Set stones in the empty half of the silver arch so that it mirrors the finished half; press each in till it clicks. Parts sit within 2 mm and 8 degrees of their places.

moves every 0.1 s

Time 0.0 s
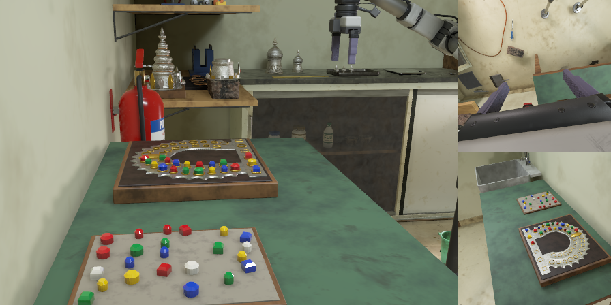C516 R586527608500600500519500402110e665509617

hold
B502502500
B508506500
B517513500
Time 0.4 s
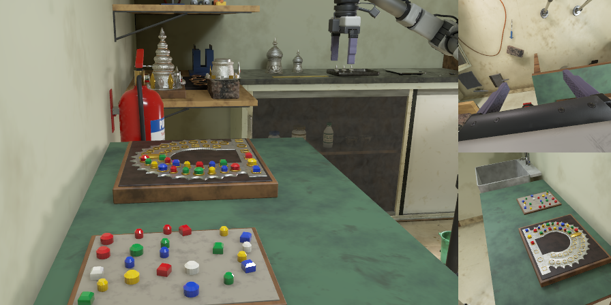C516 R584526607500600499519499402110e664509616

B527519500
B534525500
B541530500
B546534500
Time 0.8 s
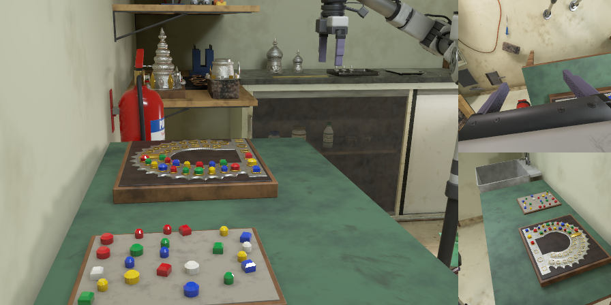C516 R571527593500600499519499402110e653509603

B550537499
B553540499
B555541500
B555541500
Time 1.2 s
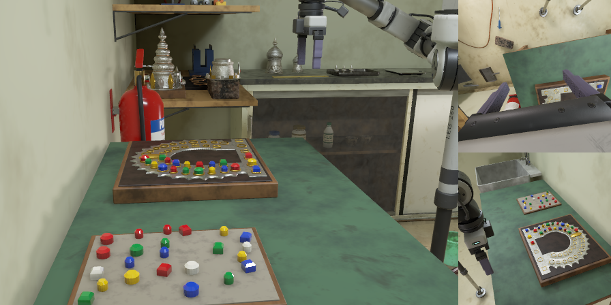C516 R552527571500600500519500402110e634509583

B554540500
B551538500
B546534500
B541530500
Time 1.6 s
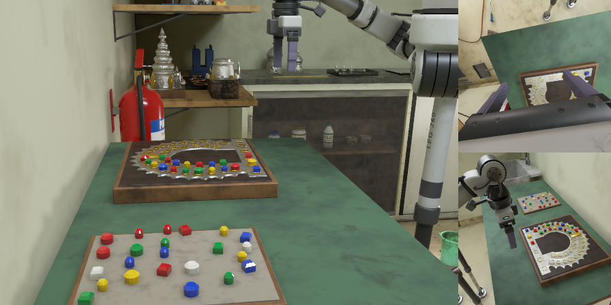C516 R535527551500600500519500402110e616509562

B535526499
B528520499
B519514500
B510508501
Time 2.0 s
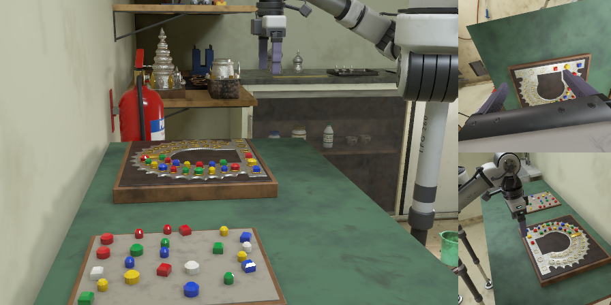C516 R525527542500600500519500402110e606509551

hold
hold
hold
hold
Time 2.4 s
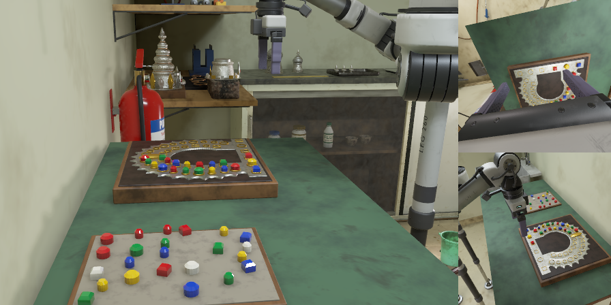C516 R526527542500600500519500402110e605509550

hold
hold
hold
R498502492500499500460e501493499
R496504482500497500460e504483497
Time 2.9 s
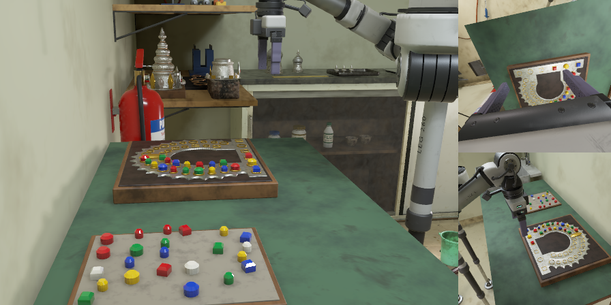C516 R525527540500600499520499402110e605508550

R493506470500493500460e505470494
R491508459500488500500e503460491
R489510452500485500460e497460491
R488511448500484501460e486474495
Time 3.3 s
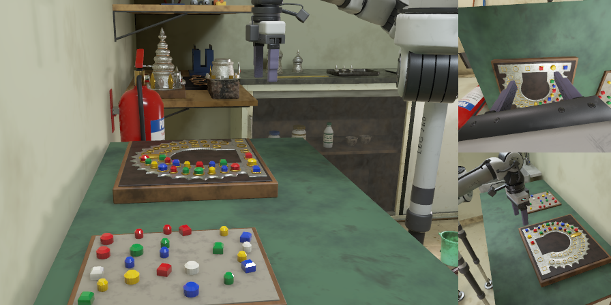C516 R522530524500600500534500406070e606493547

R487511446499484501460e476490501
R487511445499484500460e468497504
R487512445499484500460e462498503
R487512445500484500500e457500502
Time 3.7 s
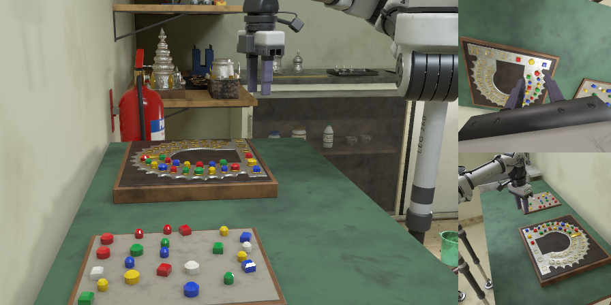C516 R517535501500600500555500417033e593489547

R487512446500484501500e451505500
R487511446499484500500e448504497
R487511446499484500500e447499492
R487512446500484500500e446495487
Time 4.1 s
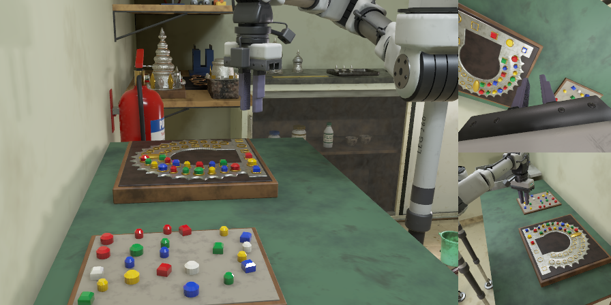C516 R512540477500600500574500432022e571490545

R487512446500484500500e445497484
R487511446499484501500e445498478
R487511446499484501500e446498474
R488512446500484500500e447498470
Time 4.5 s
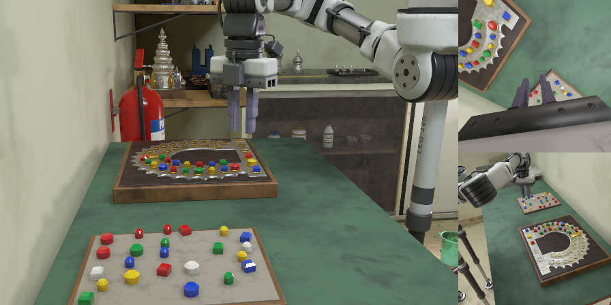C516 R508545454500600500587500452022e548488534

R488512446500484500500e448501465
R487512446499484500500e451503462
R487511446499484500500e454505460
R488513447500484501500e458505457
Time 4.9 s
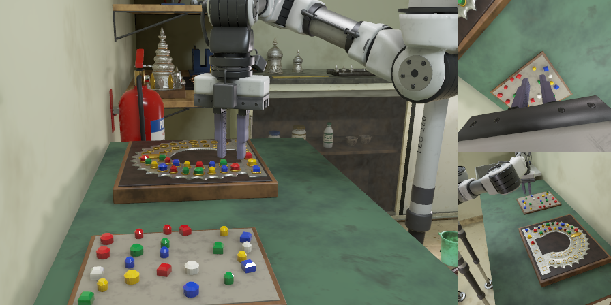C516 R503550431500600500596500474022e527489517

R489520450500484501500e463510459
R490526456500485500500e468515462
R493529471499489500500e478518474
R496529485499493500500e488516487
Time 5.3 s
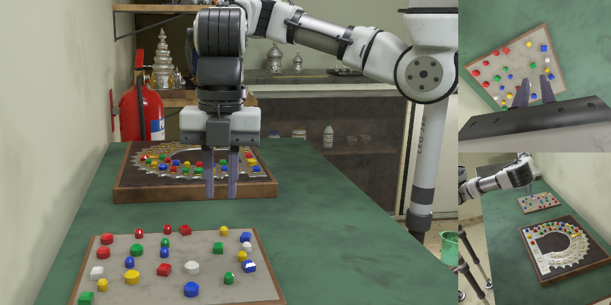C516 R499561413500600500600500494022e513494500

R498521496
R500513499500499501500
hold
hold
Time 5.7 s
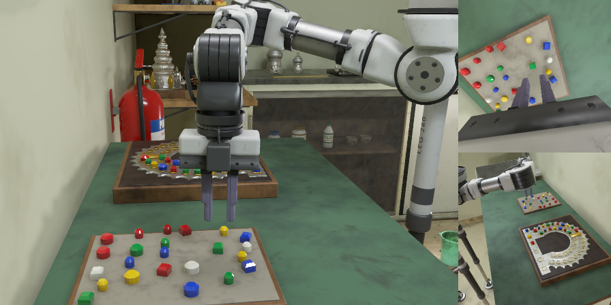C516 R499567411500600500600500497022e512498499

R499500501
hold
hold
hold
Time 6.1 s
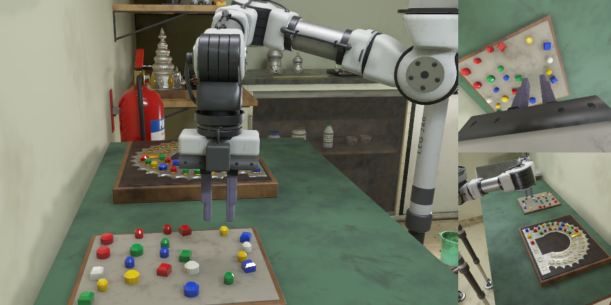C516 R499567412500600500600500497022e512498499

hold
R497505501500501500500
R494511502500502500500
R492516502500503500500
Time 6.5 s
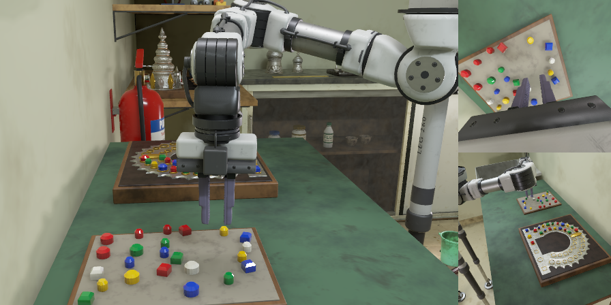C516 R498569412500600500600500496022e512499499

R491516502500504500500
R493513502500504500500
R495508501
hold
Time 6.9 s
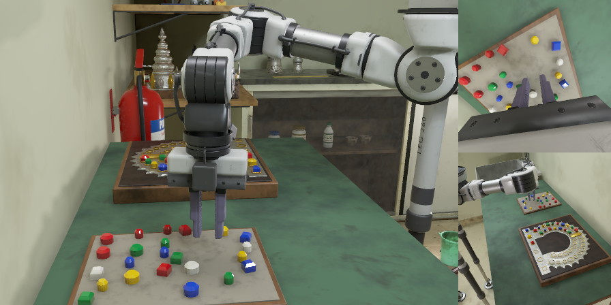C516 R495575413500600500600500491022e511502499

hold
R500500500
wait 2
R496500498500494500500
R493500497500488500500e498500496
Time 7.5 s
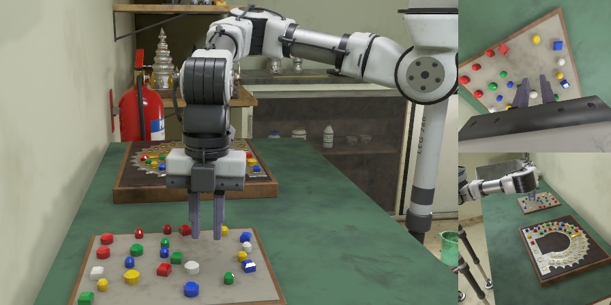C516 R494575412500600500600500494022e511503499

R493500497500484500500e498500496
R495500497500482500500e498502497
R496500498500481500500e498503497
R496500498500482500500e498503497
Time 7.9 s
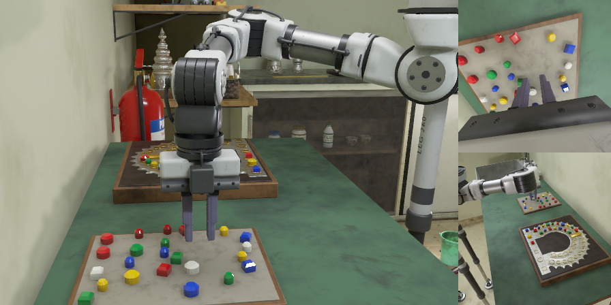C516 R491575411500600500598500520022e510503497

R496500498500482500500e499502499
R497500498500482500500
R497500499500482500500
R497500499500481500500
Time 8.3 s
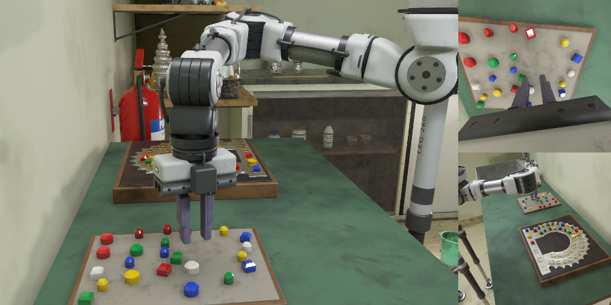C516 R490575410500600500589500545022e509505497

R497500498500481500500
R497500498500482500500
R496500499500482500500e499500498
R496500499500482500500e499500498
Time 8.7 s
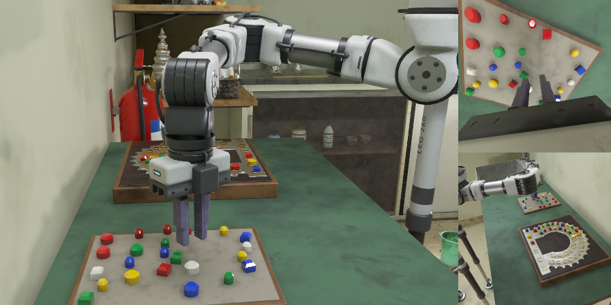C516 R488575410500600500573500568022e509506496

R497500498500482500500e499500498
R498500498500481500500
R497500498500481500500
R496500498500482500500
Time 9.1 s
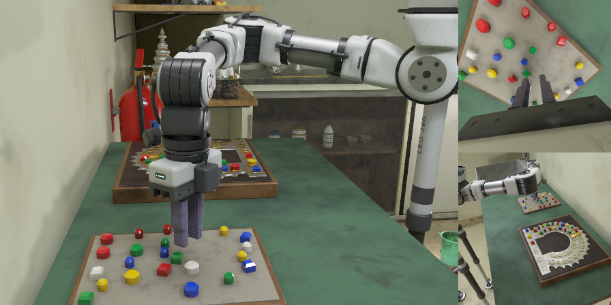C516 R487575409500600500552500586022e508507495

R496500498500482500500
R497500498500482500500
R496500498500482500500e499500498
R495500498500482500500e499500498
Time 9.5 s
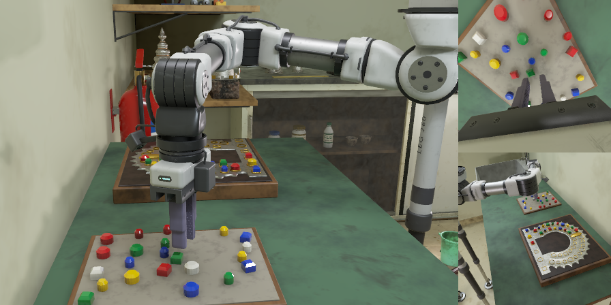C516 R486575408500600500527500596022e508508494

R494500498500485500500e498500495
R494500497500490500500
R496500498500495501500
hold
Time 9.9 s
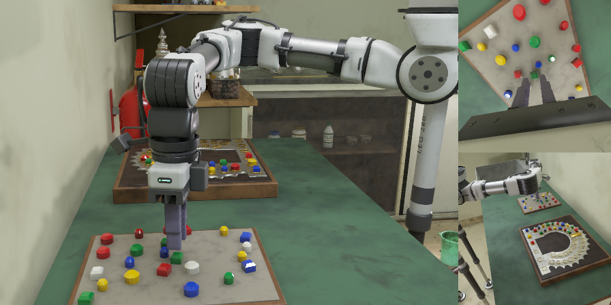C516 R483575407500600500511500599022e507508493

R500500500500500500500
hold
hold
R500507500
R500514500
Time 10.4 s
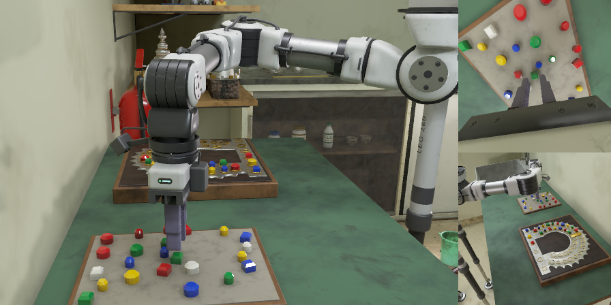C516 R483576407500600500511500599022e507509493

R500515500
R500511500
R500507500
R500504500
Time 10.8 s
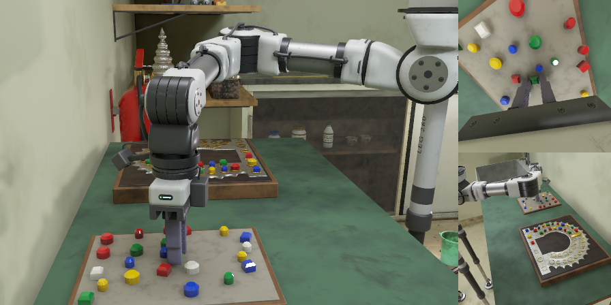C516 R483581407500600500511500599022e507512493

R500502500
hold
R500500500500500500478
hold
hold
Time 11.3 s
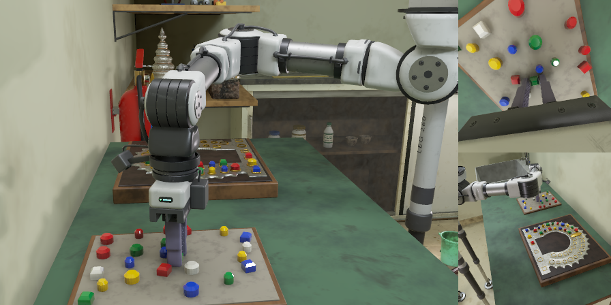C516 R483582407500600500511500599021e507512492

hold
hold
hold
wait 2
R500492501
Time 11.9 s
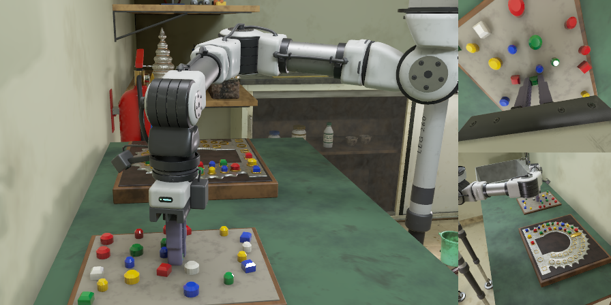C516 R483581407500600500511500599015e507512492

R500482501500501500500
R499471505500504500500e504482505
R498464511500508500500e507479510
R495466526500513500500e512481519
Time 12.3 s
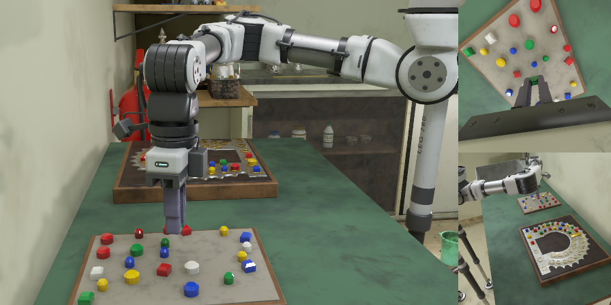C516 R483568410499600499519501598015e508506495

R493474540500515500500e518485530
R492486549500516499500e522492536
R492495552500517499500e524496536
R492500553501517500500e525498534
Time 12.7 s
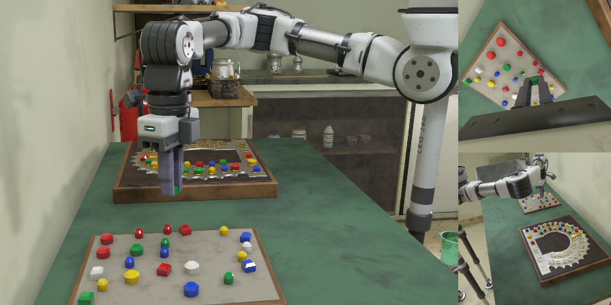C516 R479563431500600499543501590015e517502510

R491500554501516500500e526498532
R491500554500516500500e527501531
R491500554500516500500e527500528
R492500553500516500500e527499525
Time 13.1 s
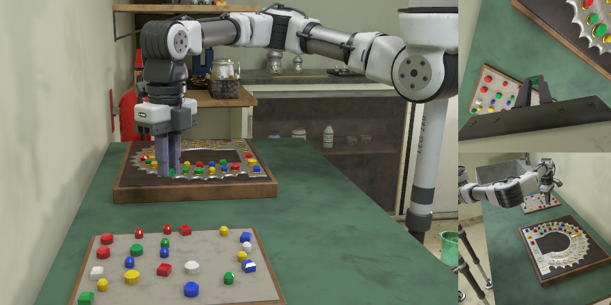C516 R474563454500600499563500578015e528502523

R492500553501516500500e526499522
R491501554501517500500e524500519
R491501554500517500500e523501517
R492500553500516500500e522500515
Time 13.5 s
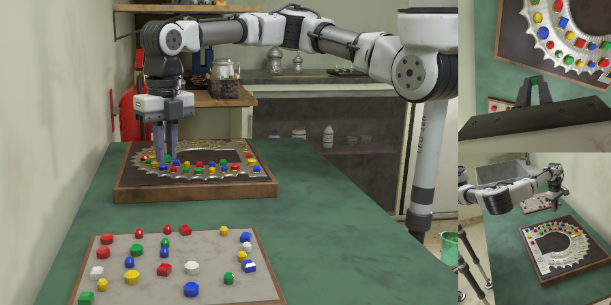C516 R470563477500600499580500560015e538502532

R492500553500516500500e520501513
R491500554501516500500e518501511
R491501554501516500500e515502509
R491500554501516500500e512502507
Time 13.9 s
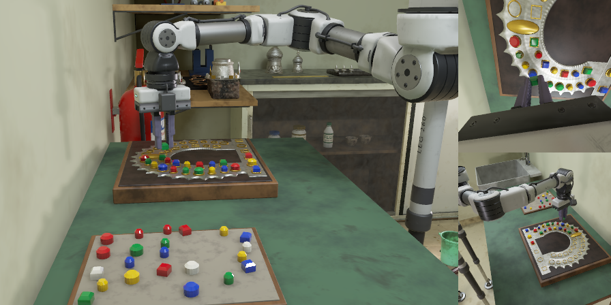C516 R466563500500600500592500539015e546502538

R492500553500517500500e511502506
R492501552500516500500e507502504
R492503550501515500500e506503503
R494507540501511500500e502506502
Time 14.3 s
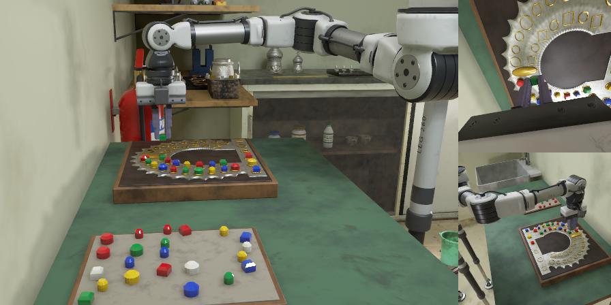C516 R462564522500600500599500517015e549503540

R496510528500507500500e500505501
R497511514e501506501
R499509504
R500505500
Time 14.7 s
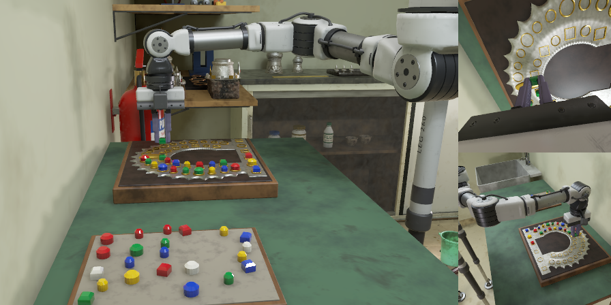C516 R461568527500600499599500513015e549506540

hold
hold
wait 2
R500504499500501500500
R500508499
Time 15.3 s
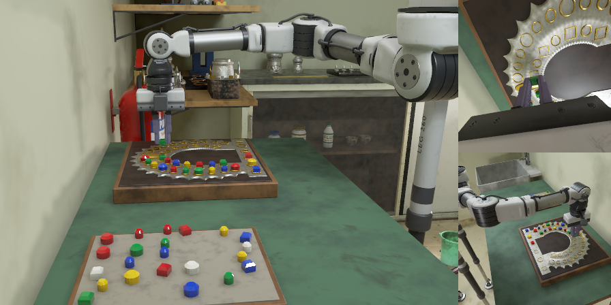C516 R461569527500600500599500512015e549507540

R500509499
R500509499
R500509499
R500508500
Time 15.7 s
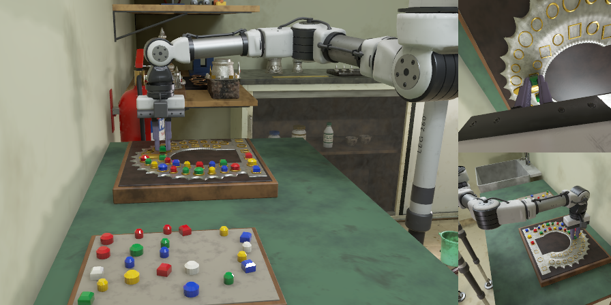C516 R461573526500600500599500512015e549509540

R500507500
R500507500
R500507500
R500509500
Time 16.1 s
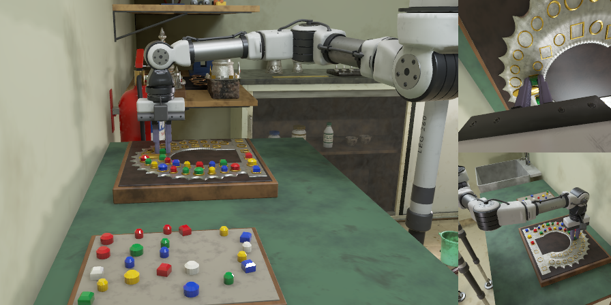C516 R461575526500600500599500513015e549510540

R500510500500500500500
R500511500
hold
R500511500
Re500502500
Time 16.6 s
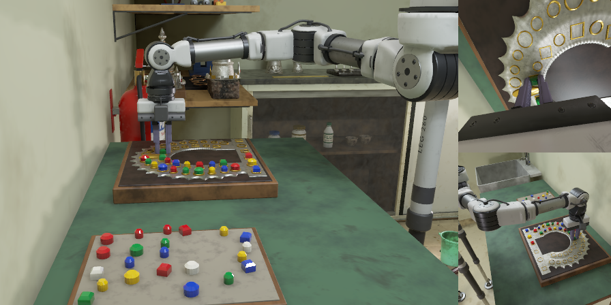C516 R461575526499600500599501513015e549511541

hold
hold
R500506500
R500502500500500499510
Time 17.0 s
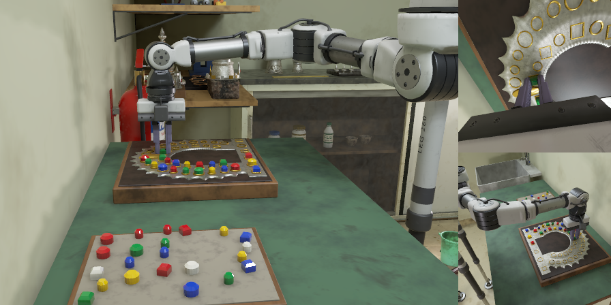C516 R461575526500600500599500513015e549510540

R500501500500500500507
hold
hold
hold
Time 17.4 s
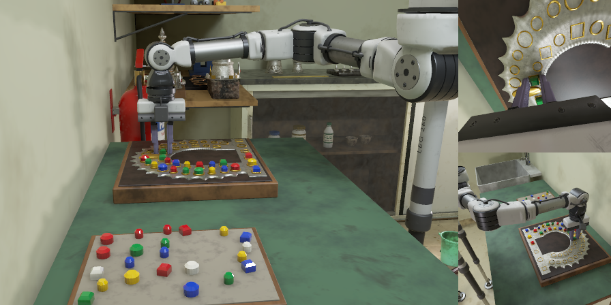C516 R461575526500600500599500513022e549510541

hold
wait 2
R500492500
R501484498
R506481486500501500500e503487500
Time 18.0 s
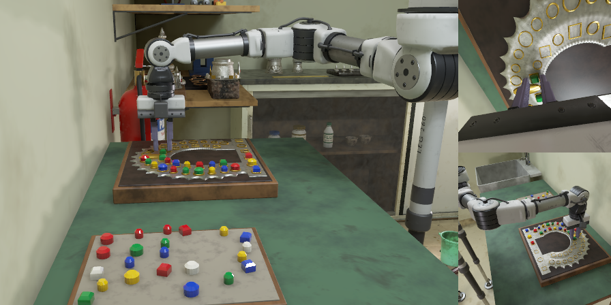C516 R461572526499600500599501513022e549509541

R512483472500503500500e506486501
R517489460500504500500e506488501
R520495455500505500500e506490501
R521499452499505500500e505493501
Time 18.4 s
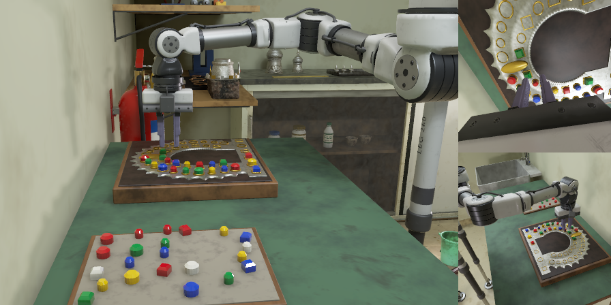C516 R468567511499600500600501507022e552503541

R521499451499505500500e500495499
R522500451499505499500e498494498
R522500451500505499500e495495497
R521500451500505500500e492494495
